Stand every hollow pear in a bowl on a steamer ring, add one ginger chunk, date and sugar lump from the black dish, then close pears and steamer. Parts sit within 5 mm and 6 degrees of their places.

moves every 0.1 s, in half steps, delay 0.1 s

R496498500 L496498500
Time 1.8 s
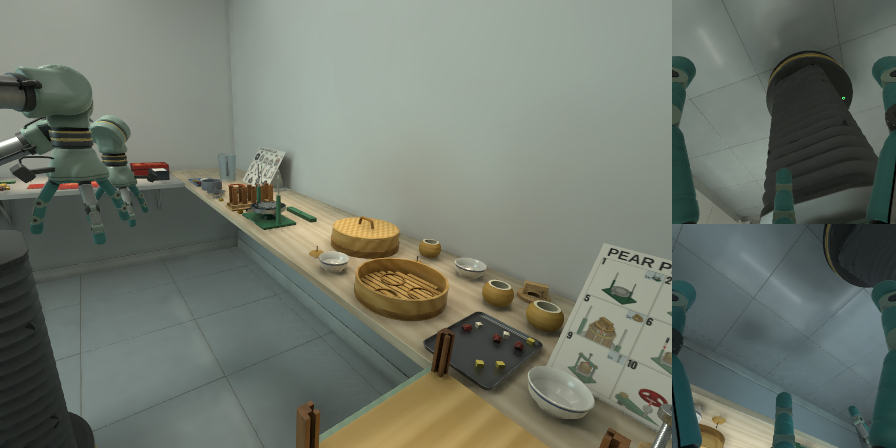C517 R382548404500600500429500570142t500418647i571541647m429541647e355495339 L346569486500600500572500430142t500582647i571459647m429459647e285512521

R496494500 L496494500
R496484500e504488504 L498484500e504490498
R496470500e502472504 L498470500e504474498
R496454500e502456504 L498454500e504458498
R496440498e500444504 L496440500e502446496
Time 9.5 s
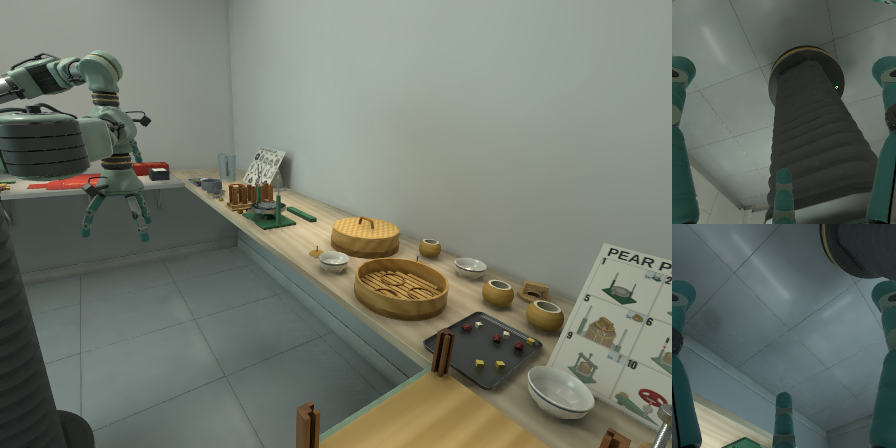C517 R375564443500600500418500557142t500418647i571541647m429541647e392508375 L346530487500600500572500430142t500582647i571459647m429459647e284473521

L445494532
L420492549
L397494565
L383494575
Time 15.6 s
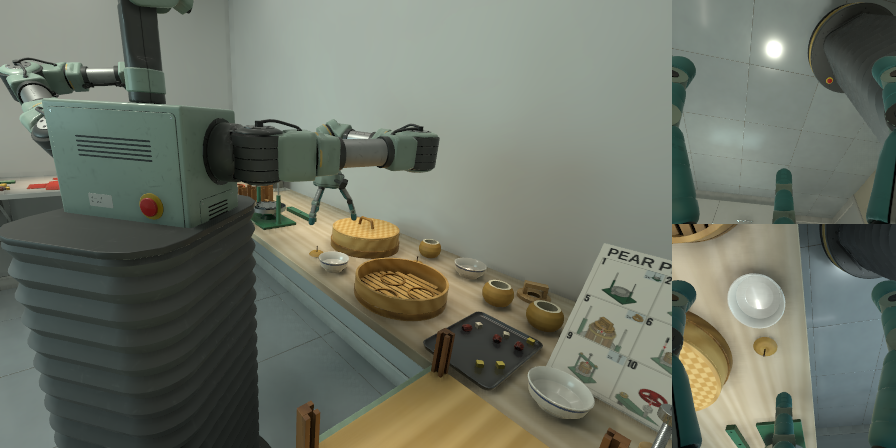C517 R501564497500600500400500504142t500418647i571541647m429541647e553508450 L359528519500600500598500480142t500582647i571459647m429459647e297481488

B512476514
B509482511
B506488507
hold
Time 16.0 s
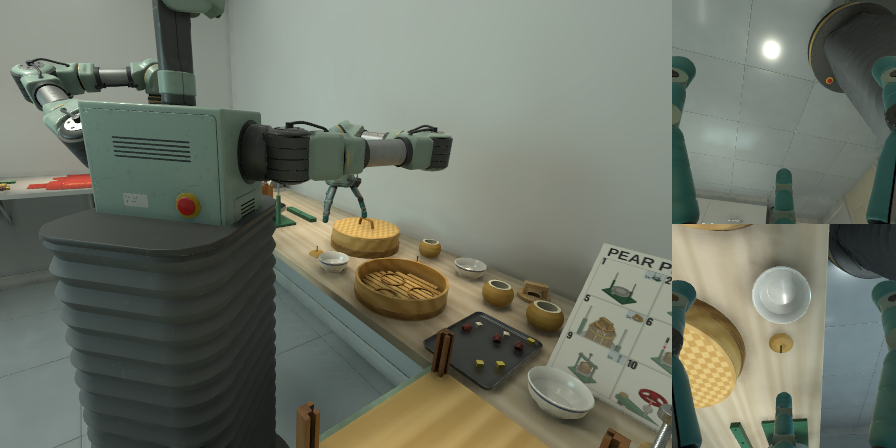C517 R508564503500600500400500500142t500418647i571541647m429541647e560508457 L365528520500600500599500484142t500582647i571459647m429459647e303481487

hold
hold
hold
hold
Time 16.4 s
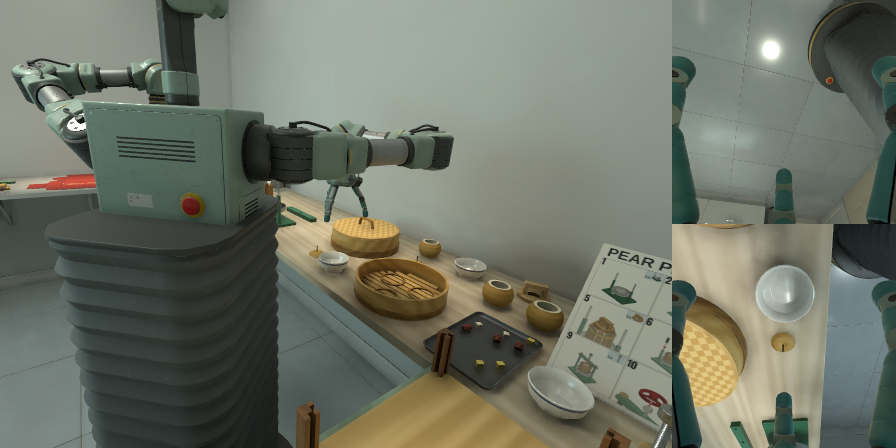C517 R507563503500600500400500500142t500418647i571541647m429541647e561508457 L365528520500600500599500484142t500582647i571459647m429459647e304480487

hold
hold
hold
hold
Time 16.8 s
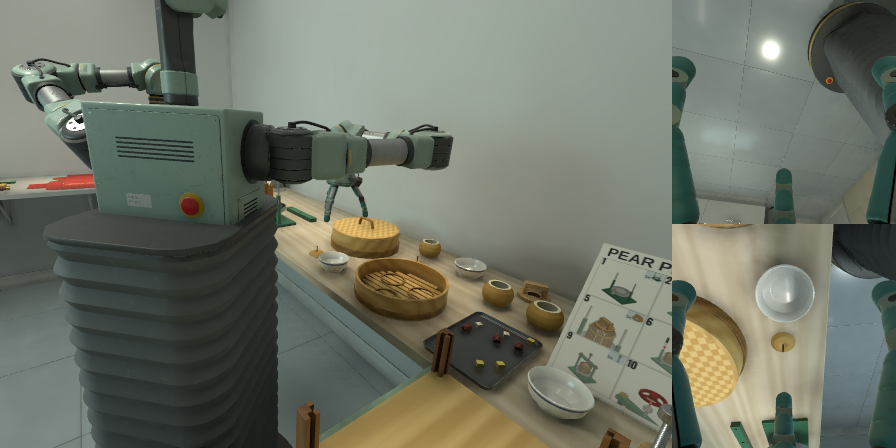C517 R508564503500600500400500500142t500418647i571541647m429541647e561508457 L365528520500600500599500484142t500582647i571459647m429459647e304480487

hold
R498508498t500507500i494497500m506497500
R496524502t500512500i490494500m510494500
R494554506t500511500i490494500m510494500
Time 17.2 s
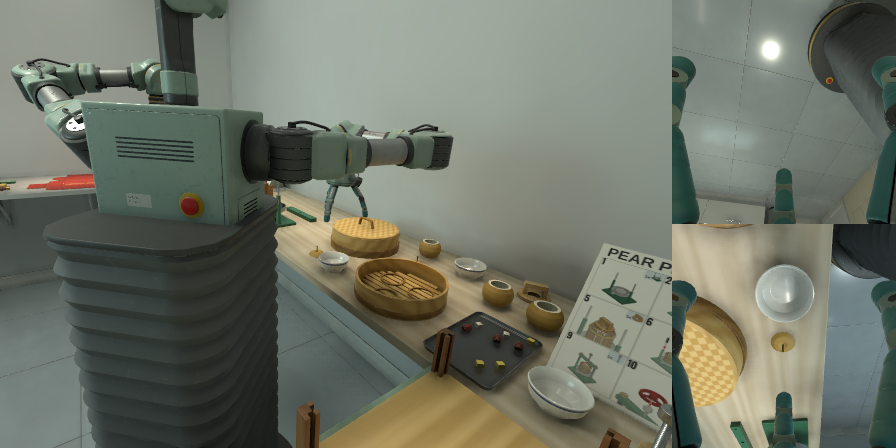C517 R508565503500600500400500500133t500425647i565537647m435537647e560508457 L365528520500600500599500484142t500582647i571459647m429459647e304480487

R490578510t500509499i492495499m508495499
R488598511t500505500i497498500m503498500
R486602511t500499500
R488586509t500501501i491495501m509495501
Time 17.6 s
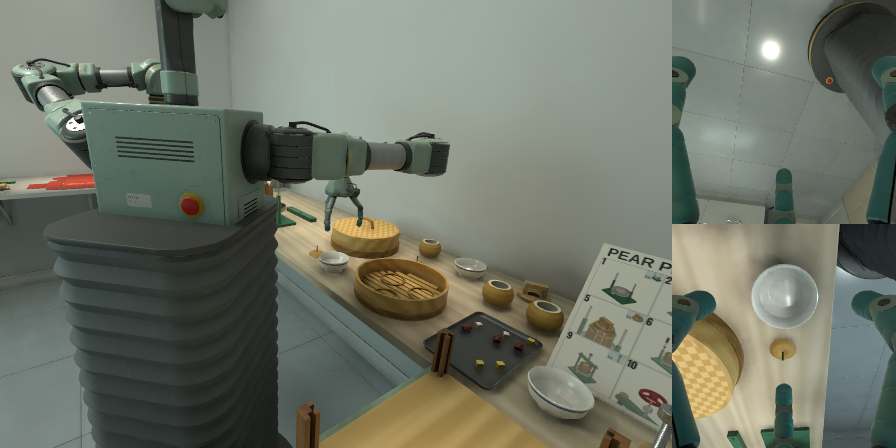C517 R506578505500600500400500500118t500433647i558533647m442533647e559516459 L365528520500600500599500484142t500582647i571459647m429459647e304480487

R490562506t500499500i499499500m501499500
R494534502t500504500i495497500m505497500
Rt500501499i503502499m497502499
R500504498
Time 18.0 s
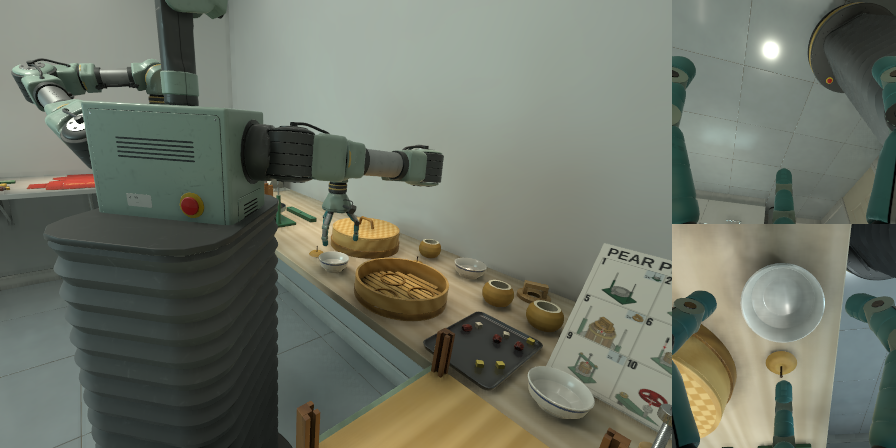C517 R505587506500600500400500500109t500435647i554531647m446531647e558520461 L365528520500600500599500484142t500582647i571459647m429459647e304480487

R500500498
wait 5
R502498498
hold
hold
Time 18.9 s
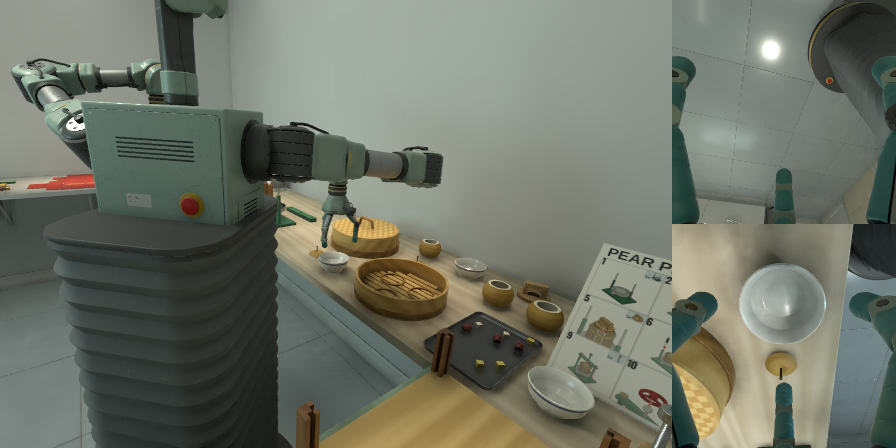C517 R505587506500600500400500500114t500434646i556532646m444532646e558520460 L365528520500600500599500484142t500582647i571459647m429459647e304480487

hold
R500510498
R500526498
R500554498
R500574500
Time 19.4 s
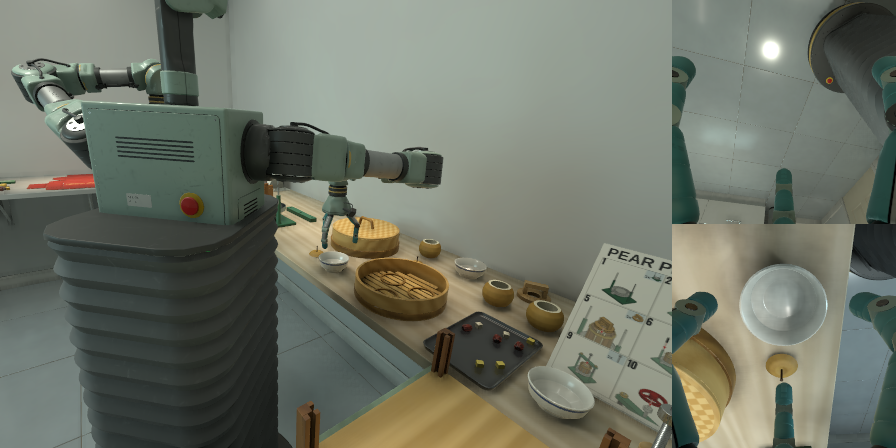C517 R505589506500600500400500500114t500434646i556532646m444532646e558522460 L365528520500600500599500484142t500582647i571459647m429459647e304480487

R500582500
R500574498
R500556498
R500538498
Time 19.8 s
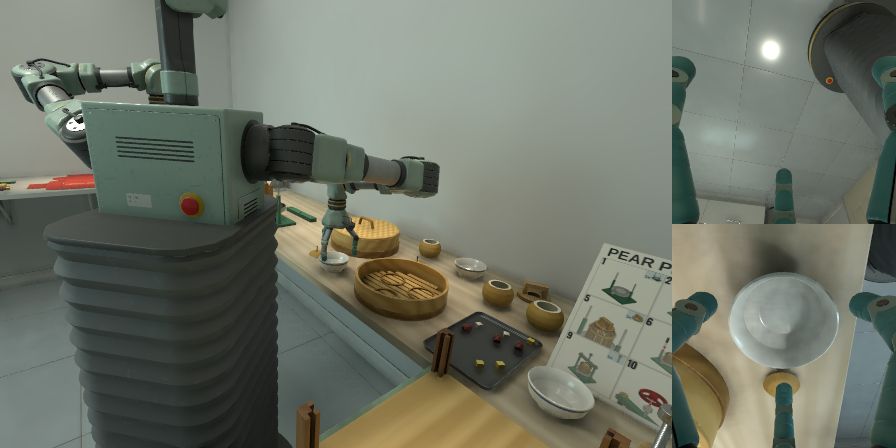C517 R505602507500600500400500500114t500434646i556532646m444532646e557529461 L365528520500600500599500484142t500582647i571459647m429459647e304480487

R500520498
hold
hold
Rt500506500i496498500m504498500
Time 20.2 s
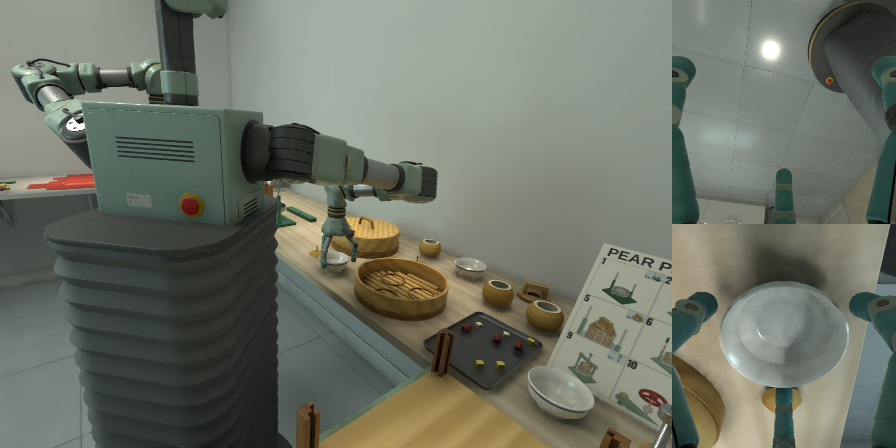C517 R505605507500600500400500500114t500434646i556532646m444532646e556531461 L365528520500600500599500484142t500582647i571459647m429459647e304480487

Rt500514500i489494500m511494500
Ri489494500m511494500
Ri489494500m511494500
Rt500494500i498499500m502498500
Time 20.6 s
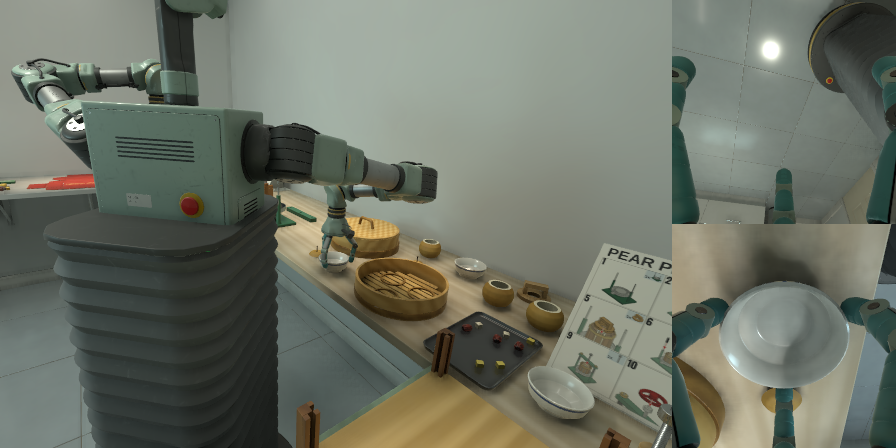C517 R505606507500600500400500500096t500445646i548528646m451529646e556531460 L365528520500600500599500484142t500582647i571459647m429459647e304480487

Rt500498500i494496500m506496500
Rt500502501i491495500m509494500
Rm510495500
Rt500508500i489495499m512494499
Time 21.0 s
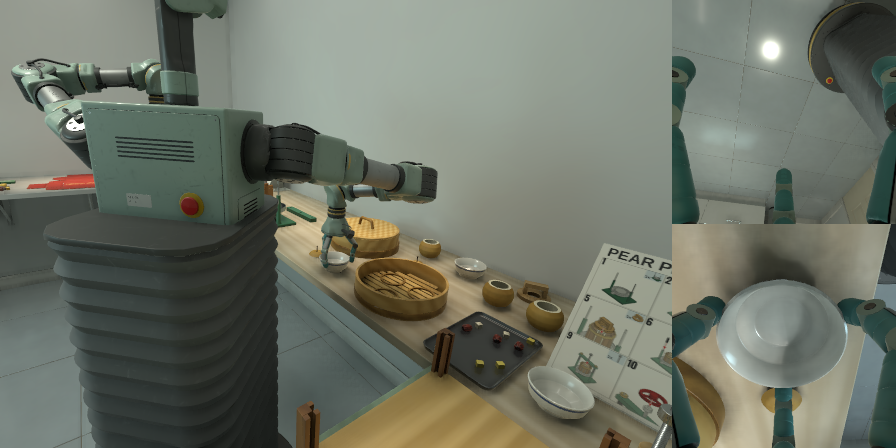C517 R505605507500600500400500500096t500441647i547526647m452527646e556531461 L365528520500600500599500484142t500582647i571459647m429459647e304480487

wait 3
R500486498t500503500i494497500m506497500
R500470498t500500501i500500501m500499500
R500440498t500501500i499500500m501500500e506464504
R502414498502498500500t500501500i499500500m501500500
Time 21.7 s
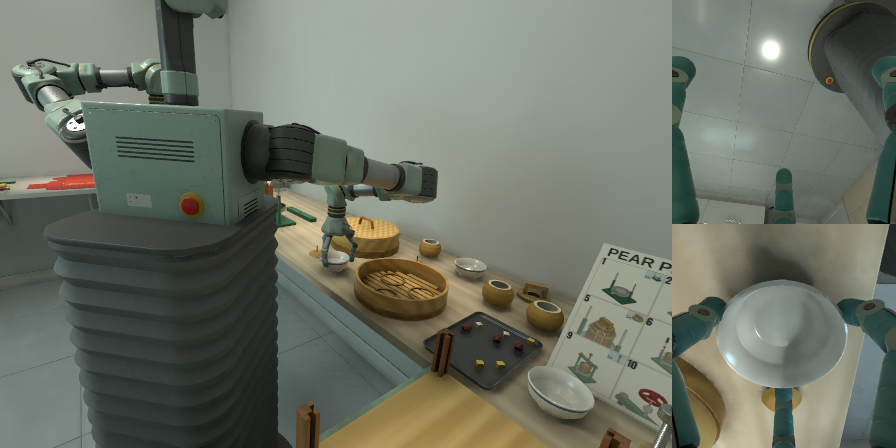C517 R505603507500600500400500500097t500441647i548527647m451527646e557529460 L365528520500600500599500484142t500582647i571459647m429459647e304480487

R514390491502494500500
R531380481500486500500i499499500m501499500
R563394465500476500500
R592418450500464500500i498499500m502498500
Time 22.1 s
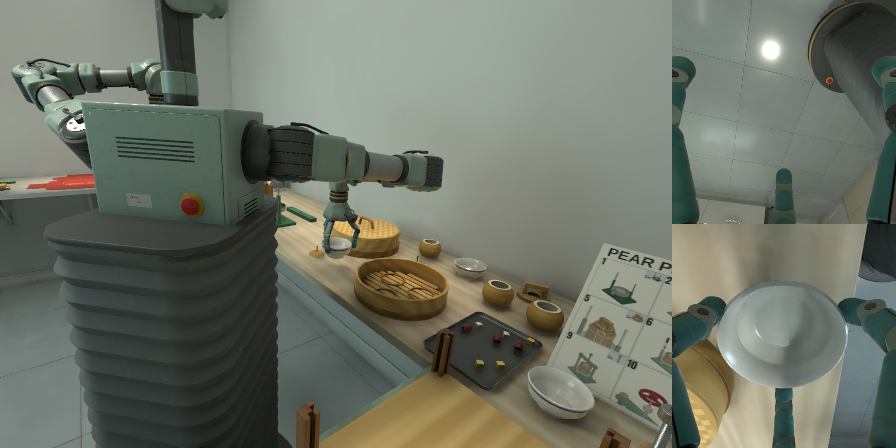C517 R508587506500600501400500495098t500441647i548527647m451528646e560519456 L365528520500600500599500484142t500582647i571459647m429459647e304480487

R615450439500454500500t500503500m502499500
R627472432500450500500t500507500i494497500m507496500
R633488430498446500500t500509500i491495500m510495500
R633498430500446500500m510494500
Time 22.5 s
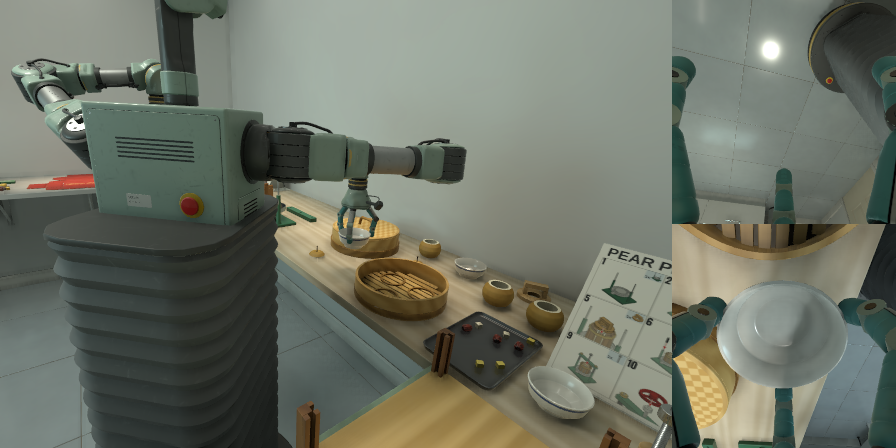C517 R525580497500600501404500472096t500443647i548527647m452528646e568513437 L365528520500600500599500484142t500582647i571459647m429459647e304481487

R629514432500448500500t500506500m508495500
R619528437500452500500t500505500i493496500m507495500
R596532448500460498500i494497500m506496500
R568528461500472498500t500504500i495497500
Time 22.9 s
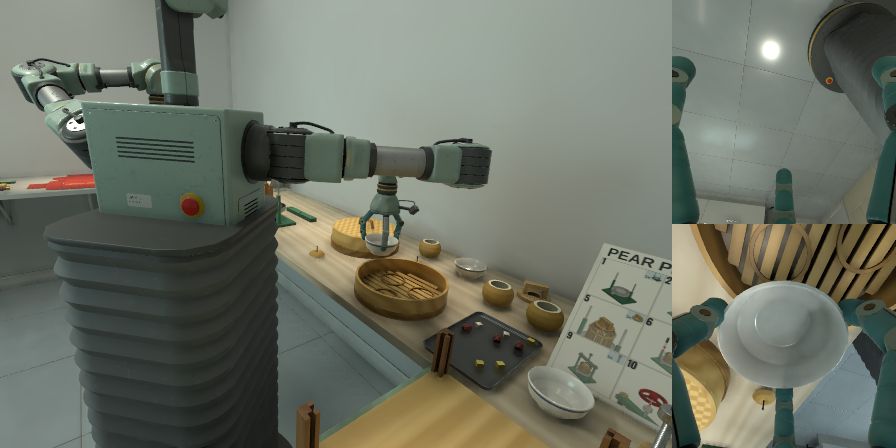C517 R547583486499600500416499445095t500443647i547527647m452528646e570513419 L365528520500600500599500484142t500582647i571459647m429459647e304481487

R539518476500482498500i496497500m505497500
Rt500503500i496498500
Rm504497500
hold
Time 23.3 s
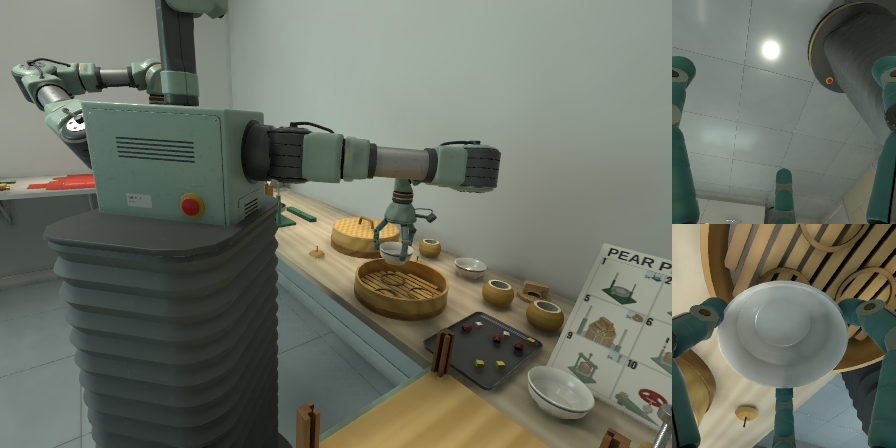C517 R552586483500600500421500439096t500443647i548527647m452528646e570513416 L365528520500600500599500484142t500582647i571459647m429459647e304480487

hold
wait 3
R496496498
hold
hold
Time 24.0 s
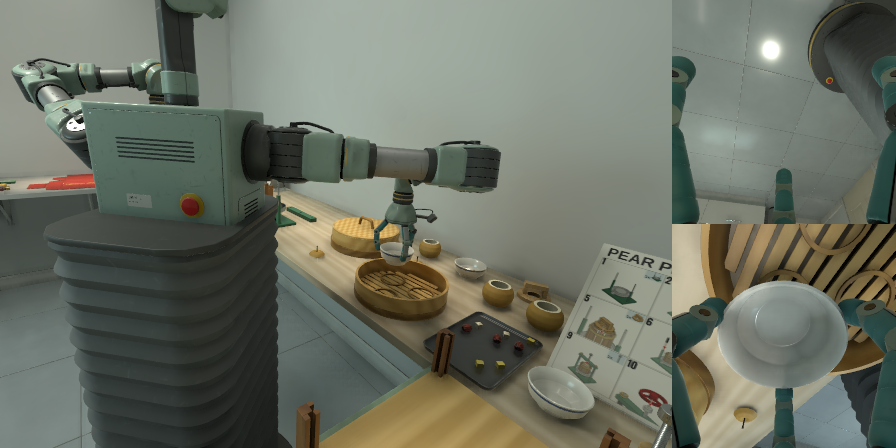C517 R552586483500600500421500439096t500443647i548528647m451528646e570513415 L365528520500600500599500484142t500582647i571459647m429459647e304480487

hold
R498506498
R498520498
R498538498
R500552498
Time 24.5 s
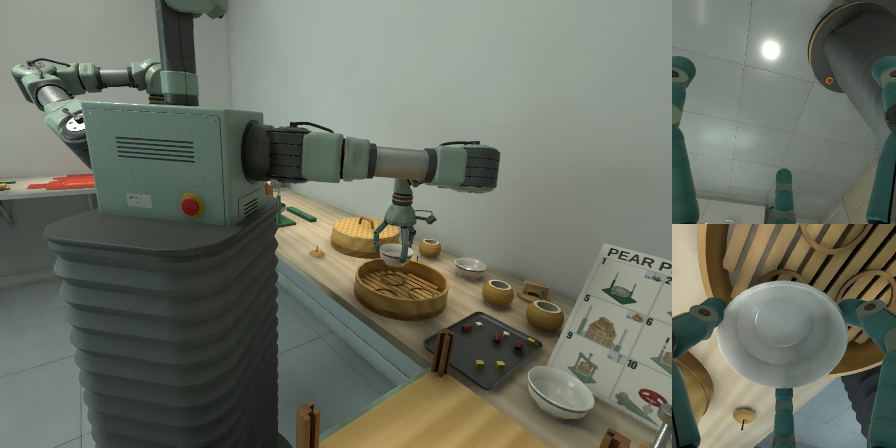C517 R552588483500600500421500439096t500443647i548528647m451528646e570514416 L365528520500600500599500484142t500582647i571459647m429459647e304480487

R500558498
R500556498
R498548498
R498536498
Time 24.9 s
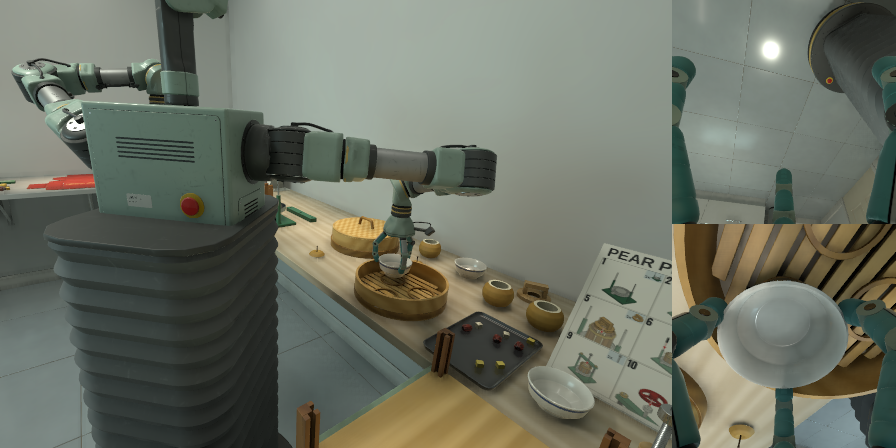C517 R552598483500600500421500439096t500443647i548528647m451528646e570516418 L365528520500600500599500484142t500582647i571459647m429459647e304480487

R498526498
R498516498t500503500i497498500m504498500
Rt500501500i499499500m501499500
Rt500499500i501500500m499500500
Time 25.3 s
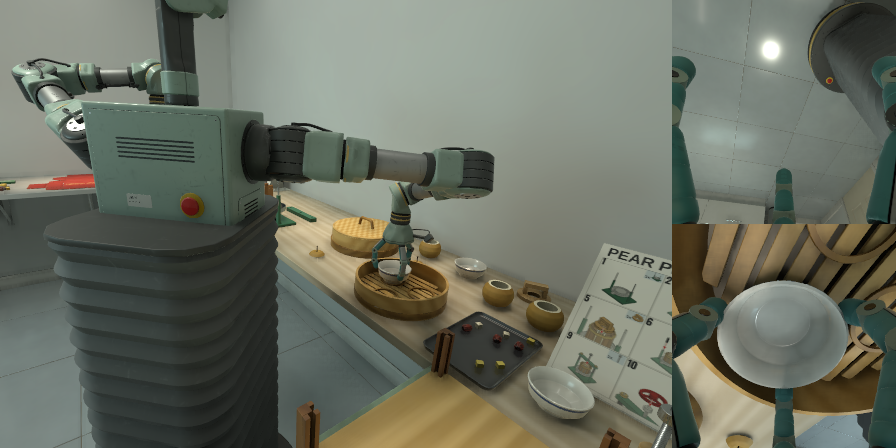C517 R552602483500600500421500439097t500442647i548528647m451529646e570517419 L365528520500600500599500484142t500582647i571459647m429459647e304480487

Rt500498500i502501500m498501500
Rt500497500i503502500m497502500
Rt500496500i504502500m496502500
Ri504503500
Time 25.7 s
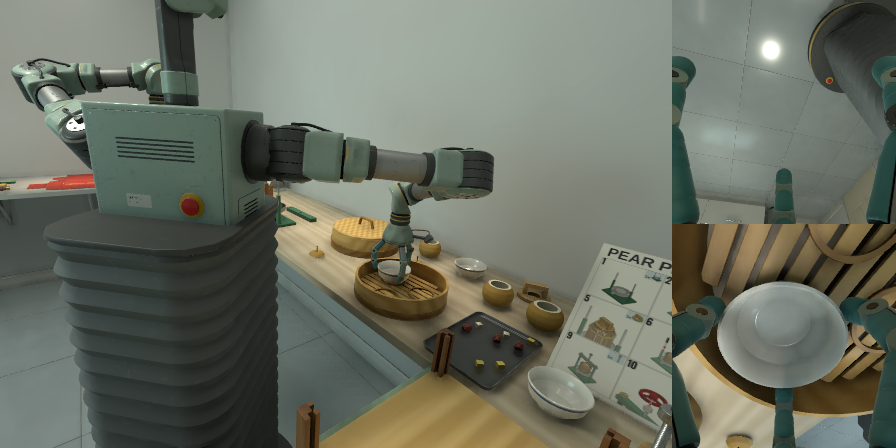C517 R552602483500600500421500439103t500439647i551529647m448530646e570517419 L365528520500600500599500484142t500582647i571459647m429459647e304480487

Ri503502500
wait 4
R500490498
R500480498
R500462498
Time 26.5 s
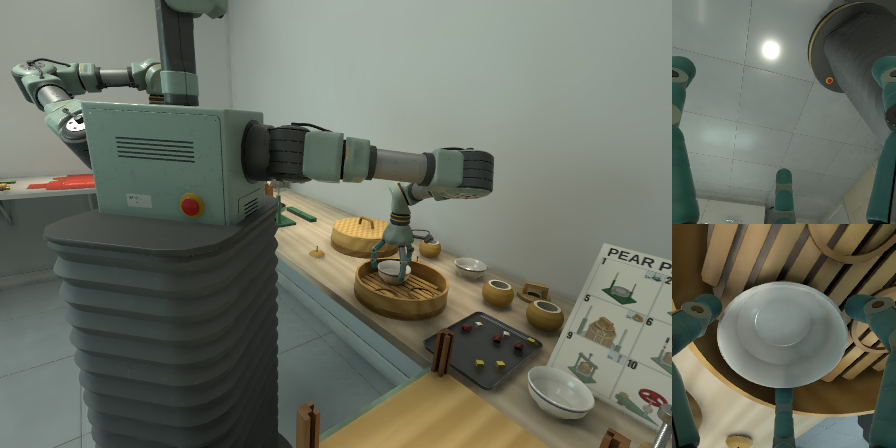C517 R552601483500600500421500439108t500438647i553531647m446531646e570517419 L365528520500600500599500484142t500582647i571459647m429459647e304480487

R500444496
R507428482
R516422459t500497500i503502500m497502500
R533430429500502500500
